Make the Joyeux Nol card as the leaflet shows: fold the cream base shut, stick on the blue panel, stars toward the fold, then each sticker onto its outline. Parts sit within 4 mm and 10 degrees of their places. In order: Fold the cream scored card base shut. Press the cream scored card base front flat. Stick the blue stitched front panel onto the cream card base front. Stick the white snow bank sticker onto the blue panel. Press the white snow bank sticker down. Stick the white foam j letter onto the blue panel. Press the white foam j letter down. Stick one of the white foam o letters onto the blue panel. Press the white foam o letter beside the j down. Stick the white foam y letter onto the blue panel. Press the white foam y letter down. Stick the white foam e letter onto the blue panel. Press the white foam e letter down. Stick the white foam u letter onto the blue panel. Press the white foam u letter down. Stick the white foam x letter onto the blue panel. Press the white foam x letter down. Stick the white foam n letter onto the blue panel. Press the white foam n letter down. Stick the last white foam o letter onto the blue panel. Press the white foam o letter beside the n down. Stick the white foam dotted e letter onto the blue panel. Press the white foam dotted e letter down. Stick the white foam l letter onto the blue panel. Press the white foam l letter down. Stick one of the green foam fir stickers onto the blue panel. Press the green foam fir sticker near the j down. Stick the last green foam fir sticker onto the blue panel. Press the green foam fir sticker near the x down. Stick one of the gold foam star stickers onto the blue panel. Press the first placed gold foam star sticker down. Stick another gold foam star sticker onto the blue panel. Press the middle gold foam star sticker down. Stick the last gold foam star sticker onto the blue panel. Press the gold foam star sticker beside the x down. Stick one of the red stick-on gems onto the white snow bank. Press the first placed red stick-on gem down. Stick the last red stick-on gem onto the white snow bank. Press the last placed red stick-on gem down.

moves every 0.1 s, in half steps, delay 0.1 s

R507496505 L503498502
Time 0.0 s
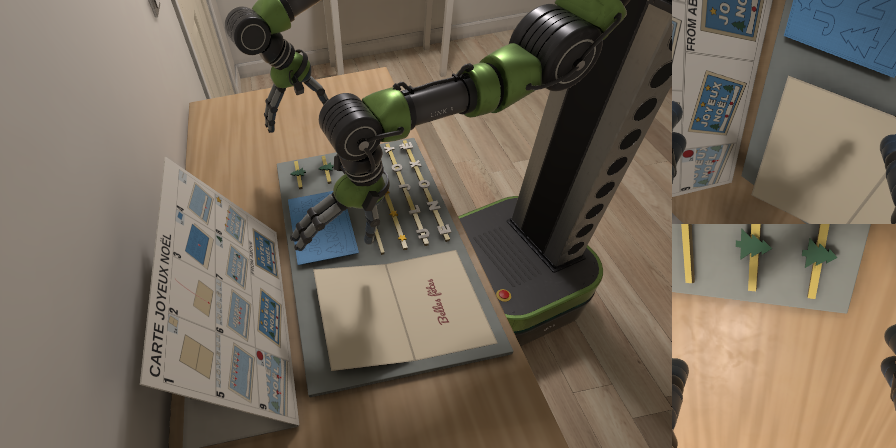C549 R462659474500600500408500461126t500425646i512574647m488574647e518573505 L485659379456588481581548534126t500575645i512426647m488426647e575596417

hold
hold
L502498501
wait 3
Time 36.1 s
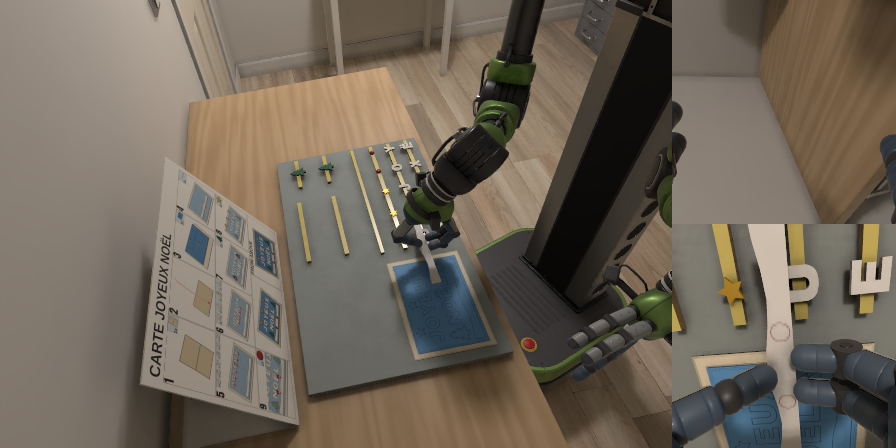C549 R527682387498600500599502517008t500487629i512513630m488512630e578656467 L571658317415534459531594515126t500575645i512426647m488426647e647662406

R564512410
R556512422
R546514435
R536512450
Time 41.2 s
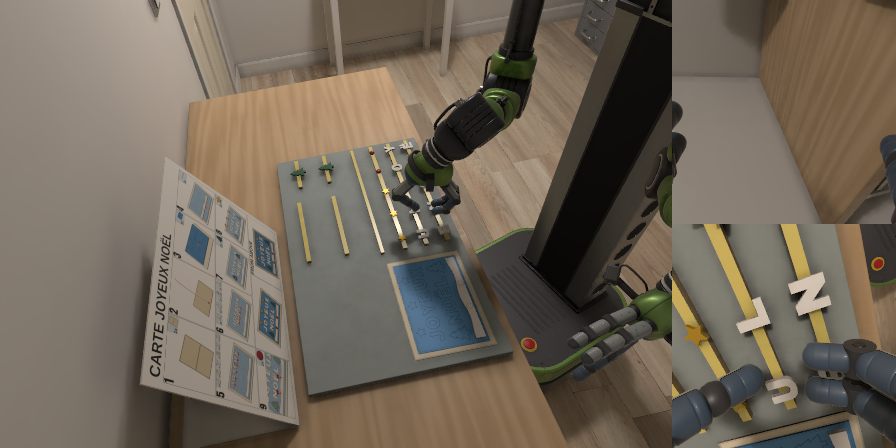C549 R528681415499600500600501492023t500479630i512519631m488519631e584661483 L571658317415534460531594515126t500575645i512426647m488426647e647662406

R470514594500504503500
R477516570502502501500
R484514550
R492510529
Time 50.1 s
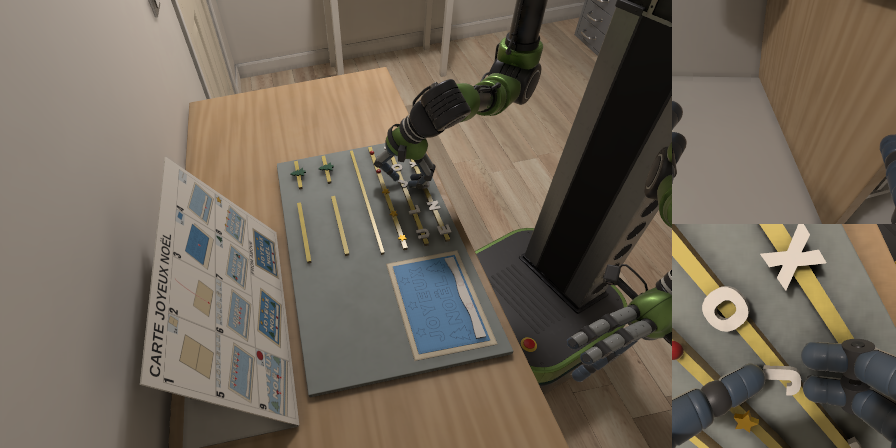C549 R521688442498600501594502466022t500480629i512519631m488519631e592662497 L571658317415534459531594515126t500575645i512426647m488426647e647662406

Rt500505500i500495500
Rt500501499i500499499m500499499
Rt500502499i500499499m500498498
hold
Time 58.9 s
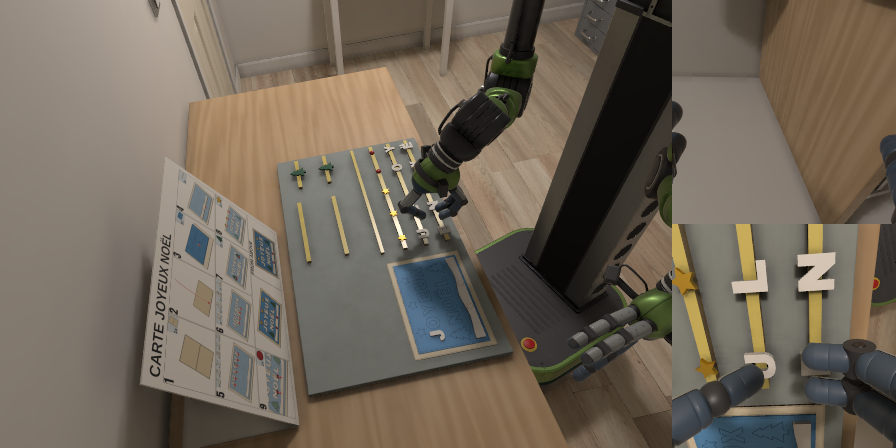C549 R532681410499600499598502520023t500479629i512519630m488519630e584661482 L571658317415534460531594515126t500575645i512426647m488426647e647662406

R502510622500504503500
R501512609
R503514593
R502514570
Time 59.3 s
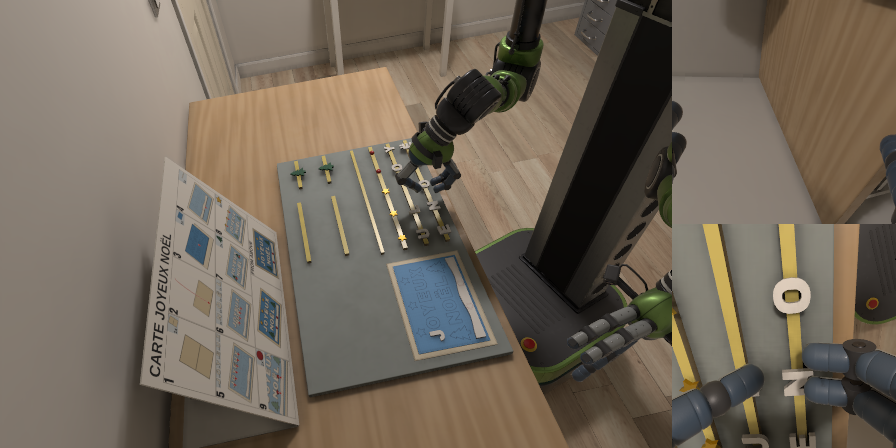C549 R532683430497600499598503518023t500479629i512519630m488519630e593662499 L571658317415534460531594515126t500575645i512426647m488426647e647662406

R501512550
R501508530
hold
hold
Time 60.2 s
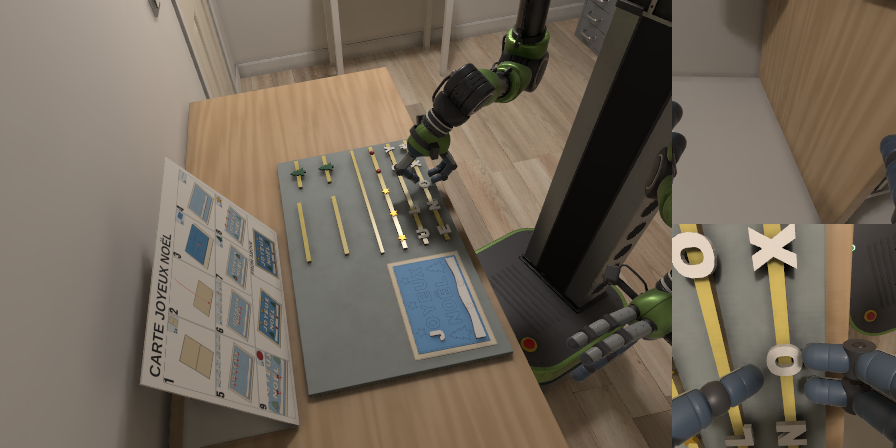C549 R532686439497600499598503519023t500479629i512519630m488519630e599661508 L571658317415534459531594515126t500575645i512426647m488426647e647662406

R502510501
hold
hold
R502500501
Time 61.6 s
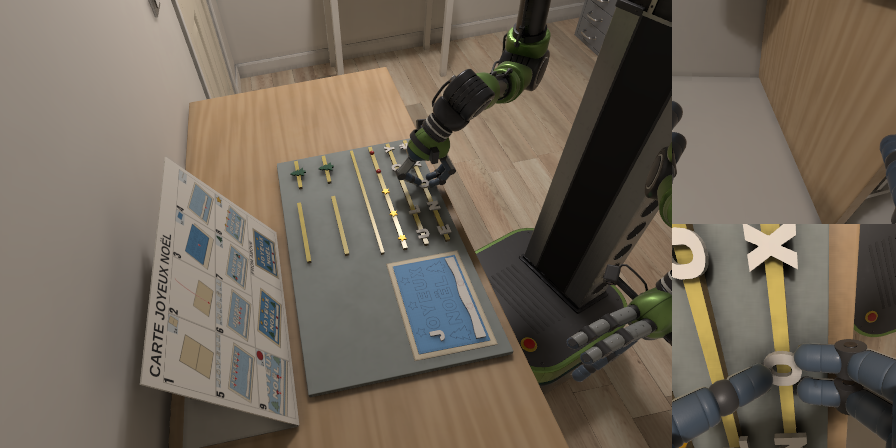C549 R532688439497600499598503519013t500485629i512515630m488515630e600661508 L571658317415534459531594515126t500575645i512426647m488426647e647662406

R502492501
R501486498t500503499m500498499
R500476490
R501470478
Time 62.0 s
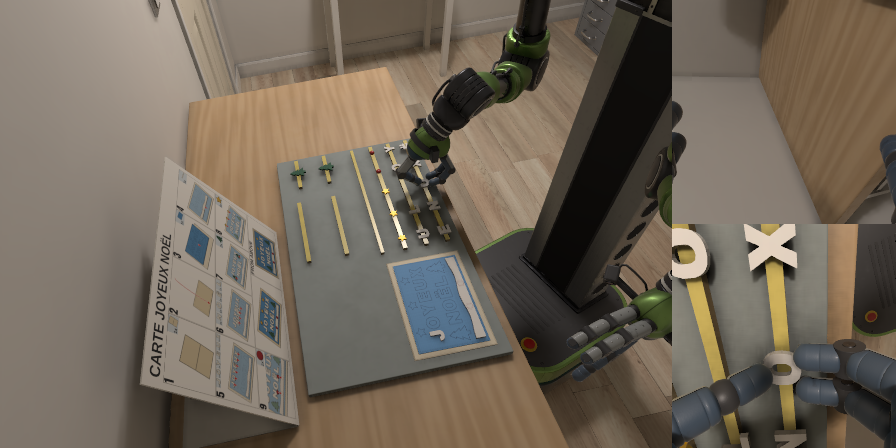C549 R532687439497600499598503519012t500485630i512514630m488514631e599661508 L571658317415534459531594515126t500575645i512426647m488426647e647662406

R499472453i500498499
R496478426
R495486400
R495488383
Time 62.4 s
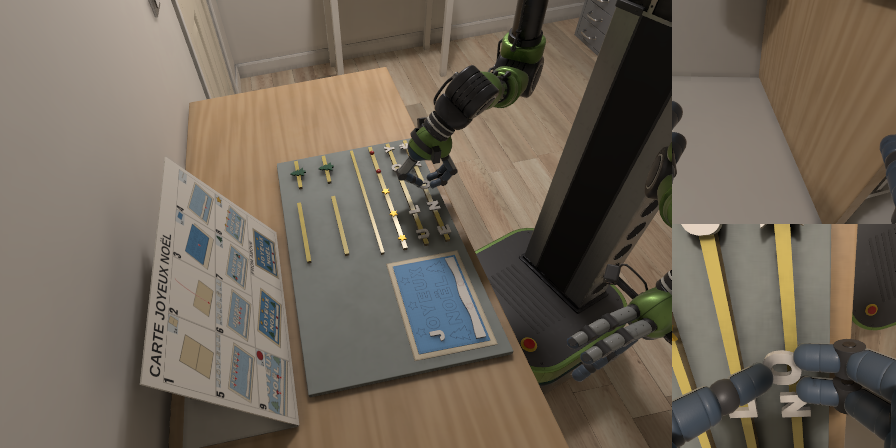C549 R532683431497600499598503519012t500485630i512514631m488514631e594662501 L571658317415534459531594515126t500575645i512426647m488426647e647662406

R493492375500502500500
R493494372
R493496372t500503498
R494498371m500497498
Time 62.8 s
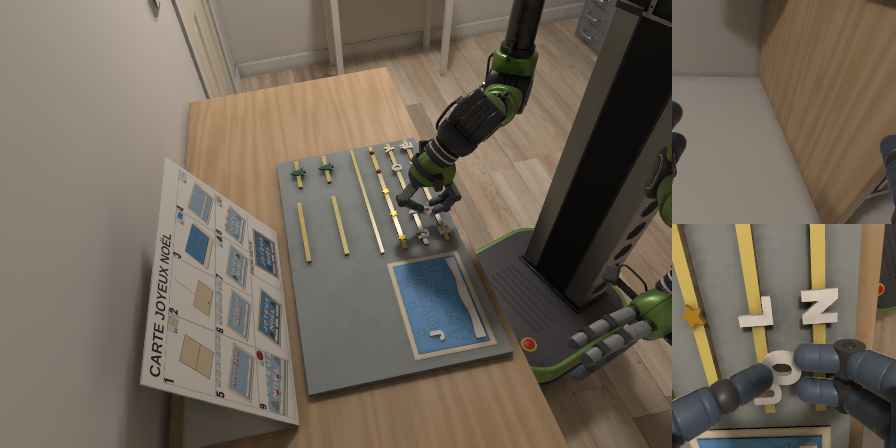C549 R530682410497600500598503518012t500485630i512514631m488514631e584661484 L571658317415534459531594515126t500575645i512426647m488426647e647662406

R494500371498502499500
R493502372
R493504372
R495508373
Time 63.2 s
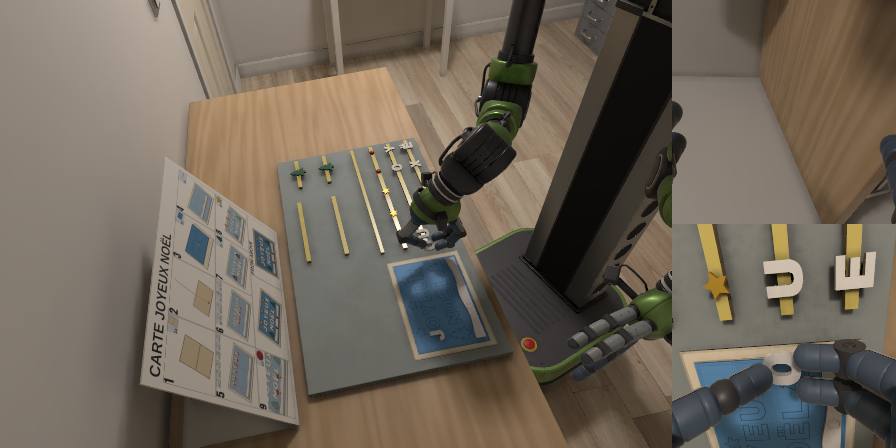C549 R528682386498600500598502517012t500485630i512514630m488514631e578656465 L571658317415534459531594515126t500575645i512426647m488426647e647662406

R494510381
R495512391
R495512408
R496514423
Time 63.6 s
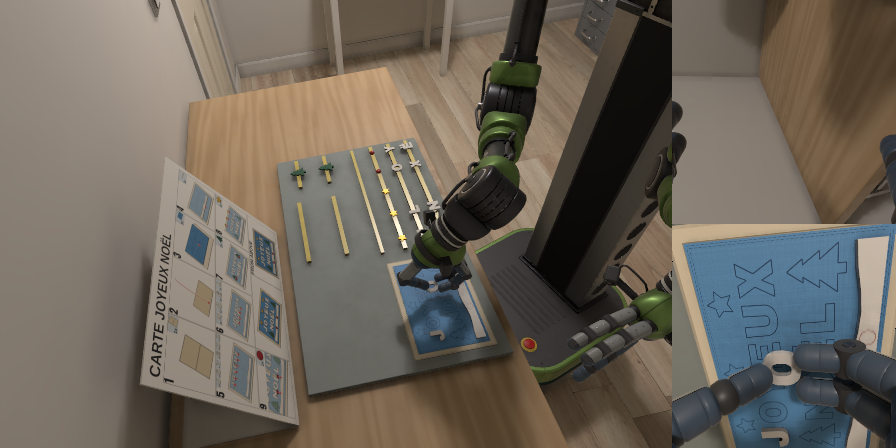C549 R527684364498600501599502517012t500485629i512514630m488514631e574646447 L571658317415534459531594515126t500575645i512426647m488426647e647662406

R496512443
R498510462
R500506480
R500502493499502502500
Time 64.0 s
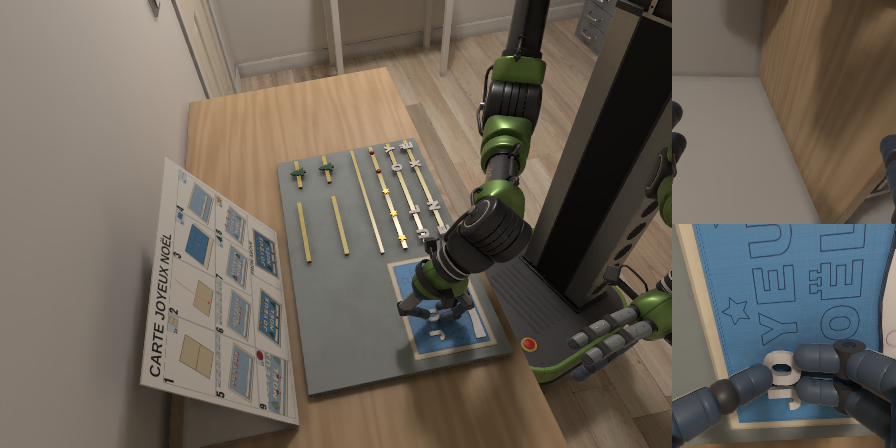C549 R526686352498600500598502517012t500485629i512514630m488514631e572639437 L571658317415534459531594515126t500575645i512426647m488426647e647662406

hold
hold
hold
R502504504
R502508504
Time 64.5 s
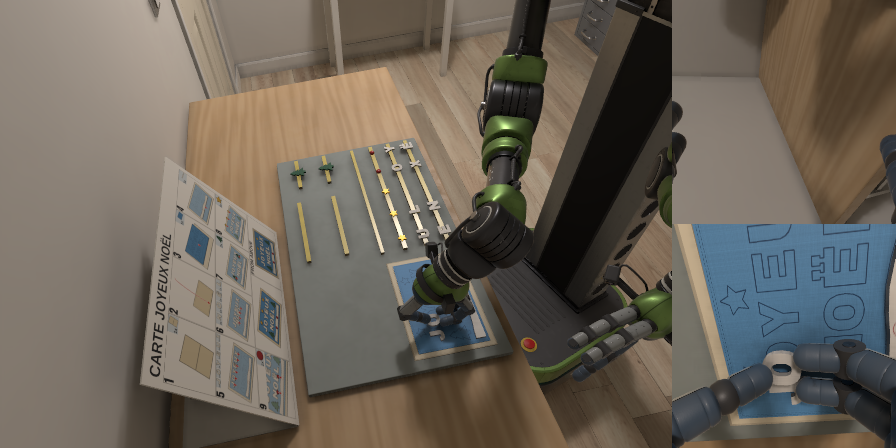C549 R526687351497600500599503516012t500485629i512514630m488514631e572638436 L571658317415534459531594515126t500575645i512426647m488426647e647662406

R502510504
R502510504
hold
hold
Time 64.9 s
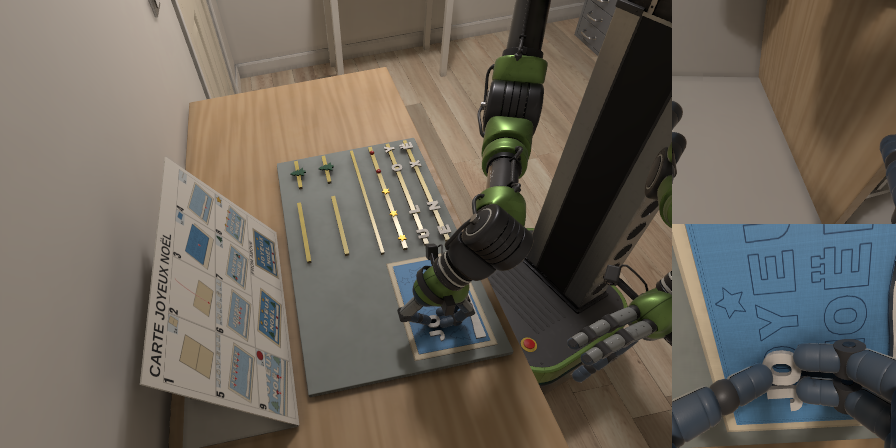C549 R526689351497600500599503516012t500485629i512514630m488514631e572638437 L571658317415534459531594515126t500575645i512426647m488426647e647662406

hold
Rm500498499
Rt500501500i500499500m500499500
Rt500499500i500501500m500501500
Rt500497500i500502500m500502500
Ri500503500m500503500
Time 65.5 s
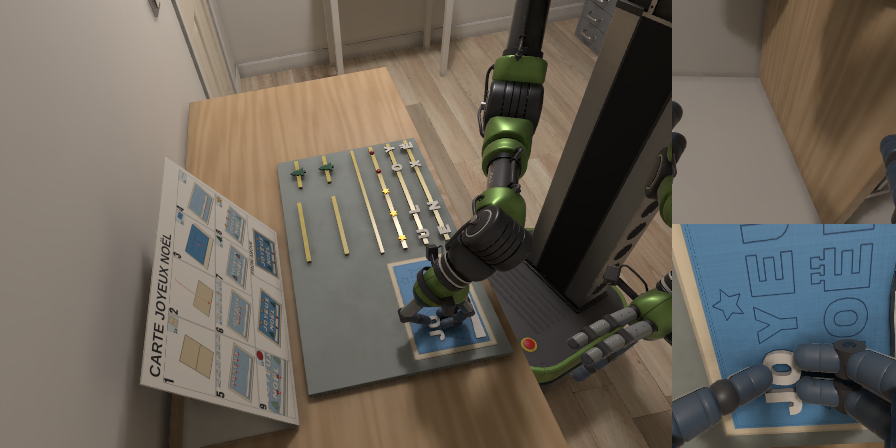C549 R526689351497600500599503516013t500484630i512514631m488514631e572638437 L571658317415534459531594515126t500575645i512426647m488426647e647662406

hold
hold
R500492503
R500486503500500497500
R503486502500500486500
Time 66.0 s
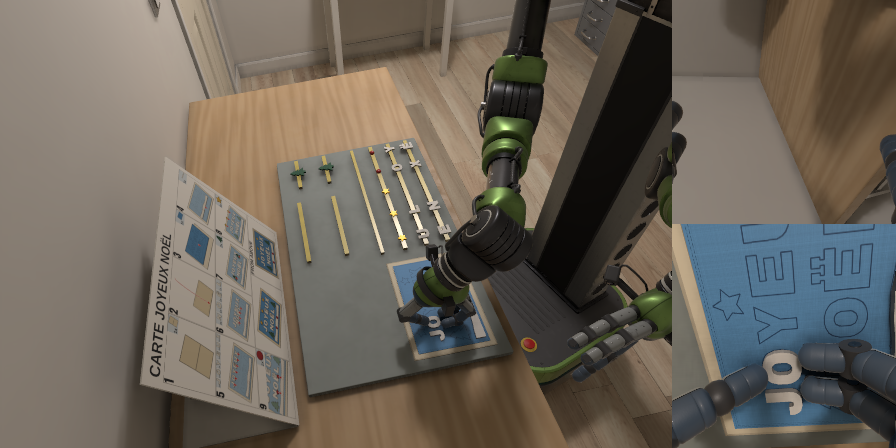C549 R526689351497600500599503516018t500482630i512517631m488517631e572638437 L571658317415534459531594515126t500575645i512426647m488426647e647662406

R506490502504500473500
R506498502505500476500
R503502502502500487500
R500510503
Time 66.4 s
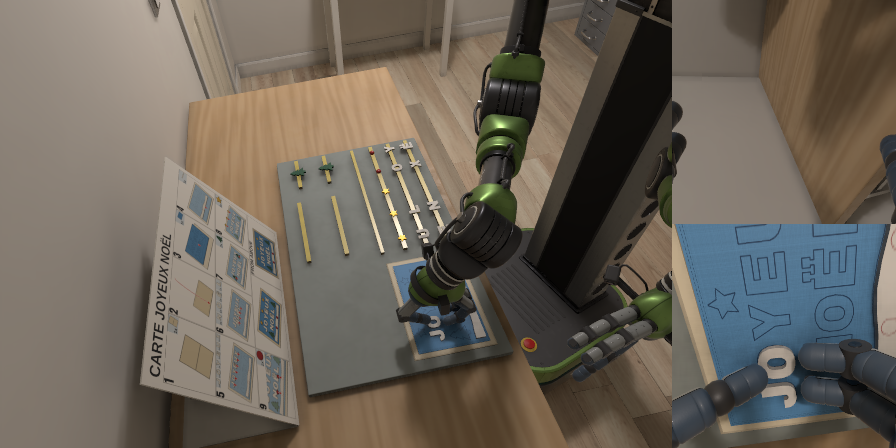C549 R527687351508600502598492516018t500482630i512517631m488517631e569636435 L571658317415534459531594515126t500575645i512426647m488426647e647662406

R500512503
R500512503
R503510502t500499501
hold
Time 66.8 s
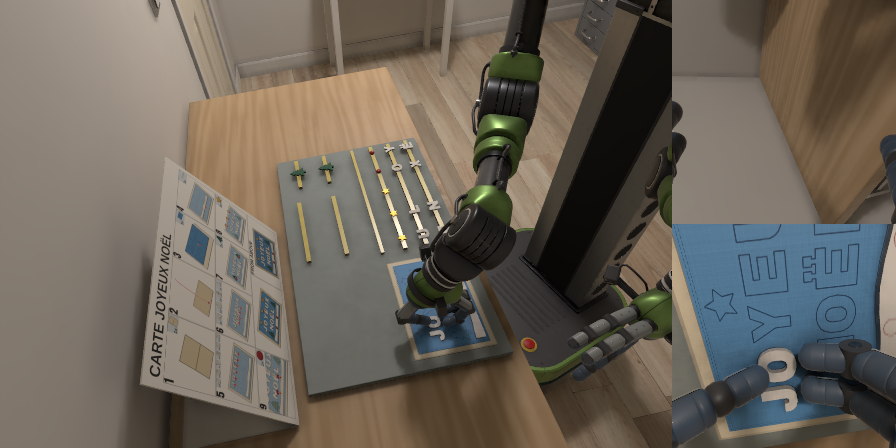C549 R527689351510600501598490516017t500483628i512517631m488517631e568635435 L571658317415534459531594515126t500575645i512426647m488426647e647662406

Rt500498502
Rt500497503
R505506503
R503496502t500496503
R503484507t500496503
R499474526
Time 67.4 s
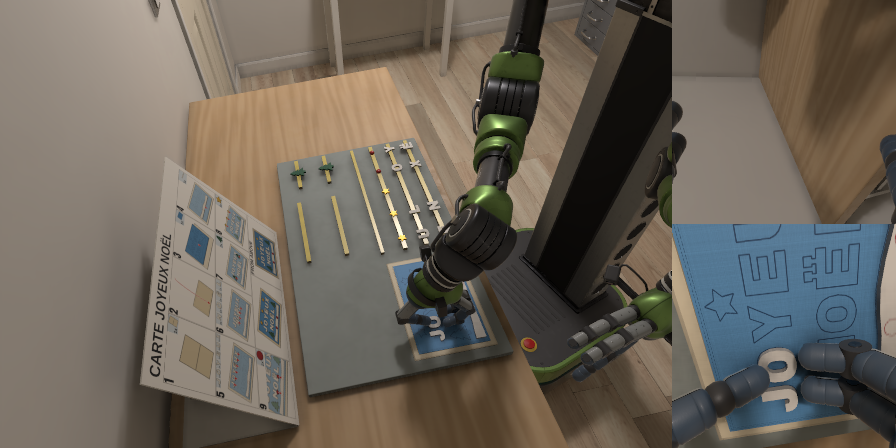C549 R527688351510600501598490516018t500482629i512517631m488517631e569635435 L571658317415534459531594515126t500575645i512426647m488426647e647662406

R496466551t500499501
R492468583t500501499
R489472608t500502499
R486482623500504500500
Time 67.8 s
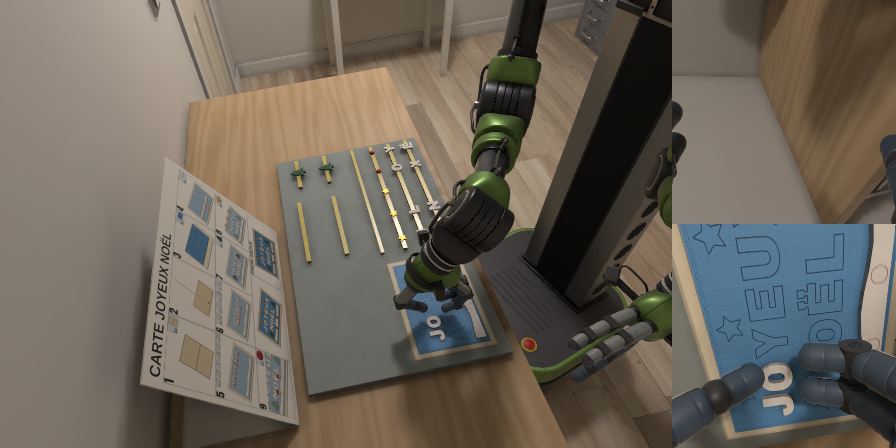C549 R527684358510599501598490516020t500480631i512517631m488517631e569641440 L571658317415534460531594515126t500575645i512426647m488426647e647662406

R487486628500506500500
R486490630502508501500
R486492630502510501500
R486496630503512502500
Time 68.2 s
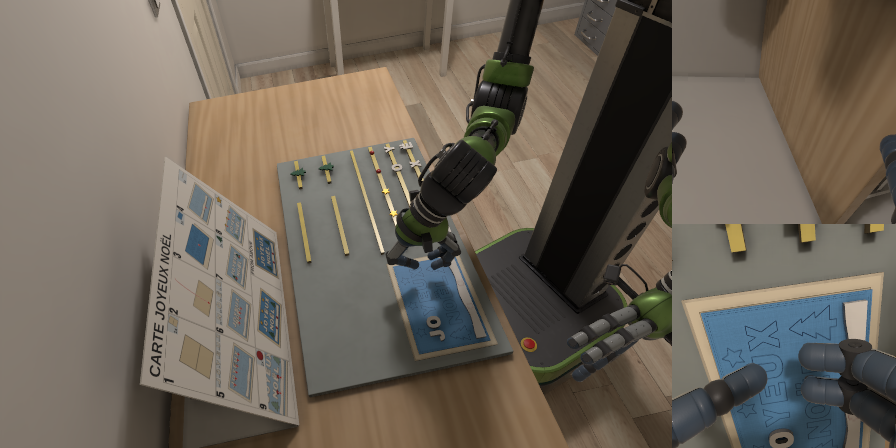C549 R525681380510600500599490513019t500481630i512517631m488517631e572651456 L571658317415534460531594515126t500575645i512426647m488426647e647662406

R486496630502514504500
R486498630500514503500
R486498630500514503500
R488500631500514503500
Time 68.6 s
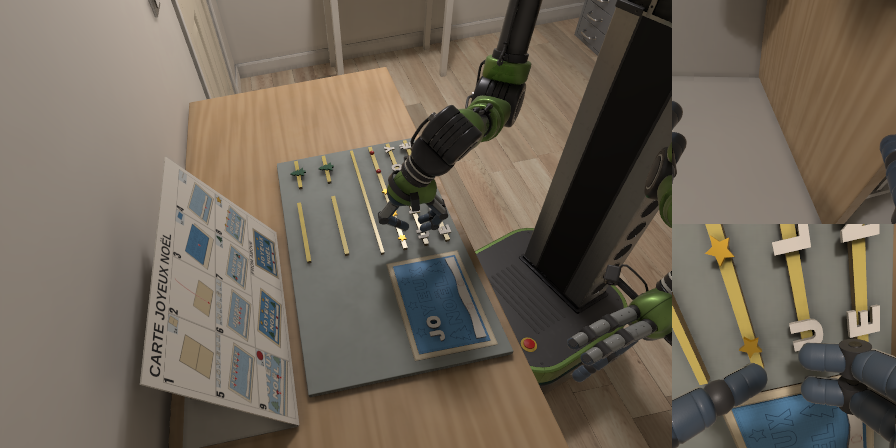C549 R522680403508600500600492505019t500481630i512517631m488517631e576658472 L571658317415534460531594515126t500575645i512426647m488426647e647662406

R486500630502514504500
R486502630502512504500
R486504630502512501500
R487506628502508501500
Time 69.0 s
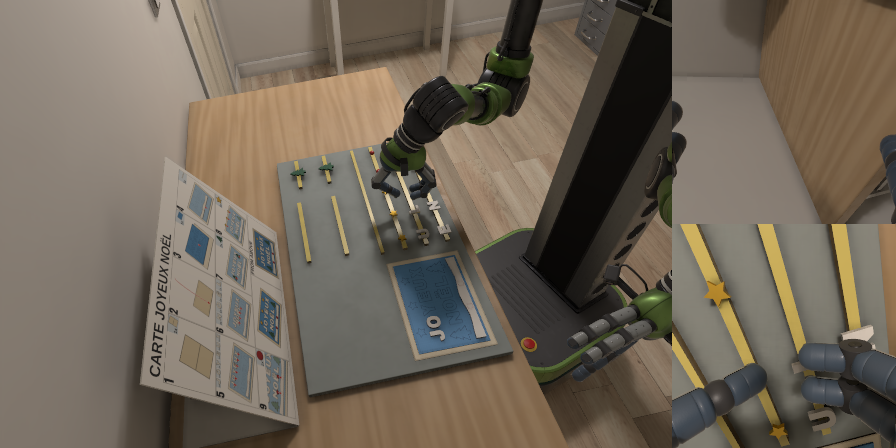C549 R520680426506600499600494497019t500481630i512517631m488517631e583661486 L571658317415534460531594515126t500575645i512426647m488426647e647662406

R487506628502506501500
R487508628502504501500
R488510627
R488512614
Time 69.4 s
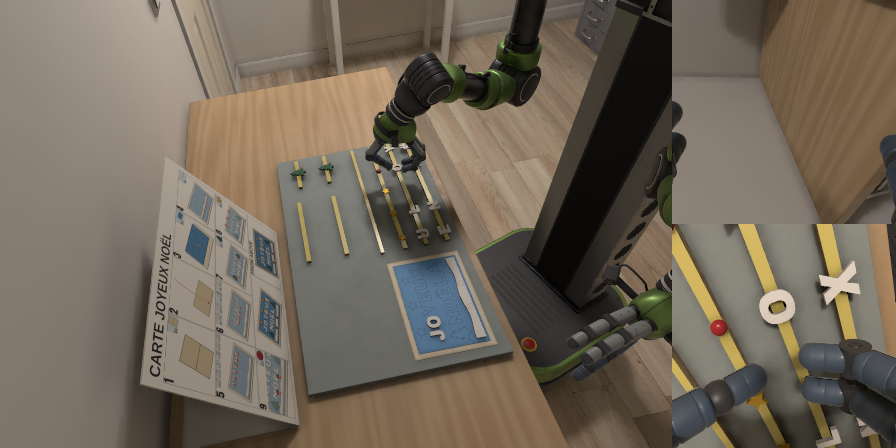C549 R517682448506600499600494493019t500481630i512517631m488517631e592662497 L571658317415534460531594515126t500575645i512426647m488426647e647662406

R490512596
R492512573
R497510552
R499506529
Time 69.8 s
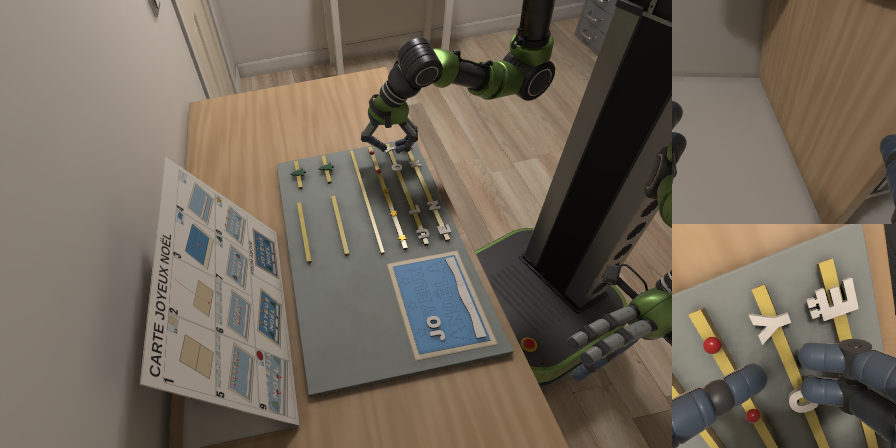C549 R515684466506600499600494492019t500481630i512517631m488517631e600661501 L571658317415534460531594515126t500575645i512426647m488426647e647662406

hold
hold
hold
R502508501
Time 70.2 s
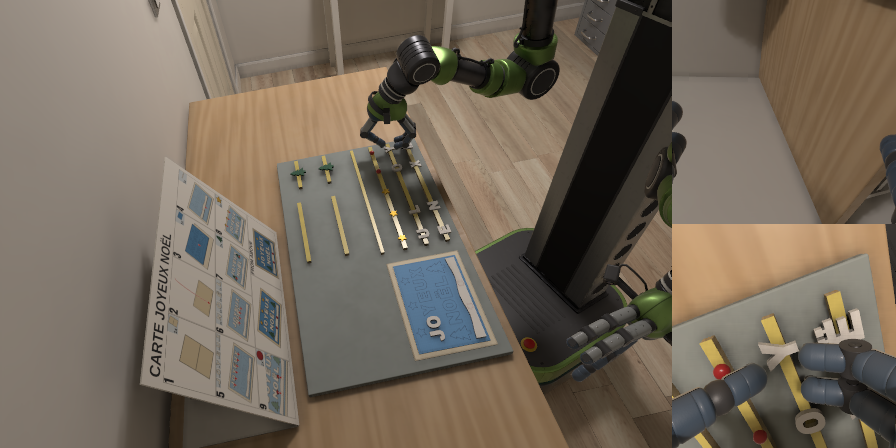C549 R515685470506600499600494492019t500481630i512517631m488517631e602661502 L571658317415534459531594515126t500575645i512426647m488426647e647662406

R502516504
R502520504
R502516501
R502510501
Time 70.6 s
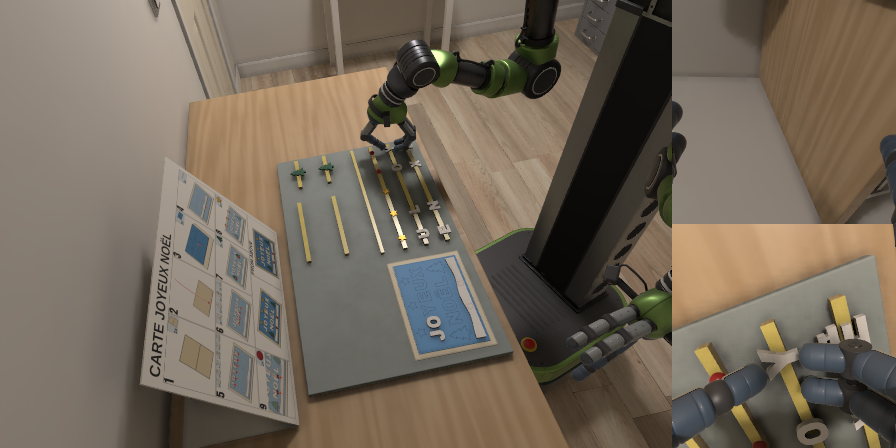C549 R515687470506600500600494492019t500481630i512517631m488517631e603661502 L571658317415534459531594515126t500575645i512426647m488426647e647662406

hold
hold
hold
Rt500505500i500496500m500496500
Rt500506500i500495500m500495500
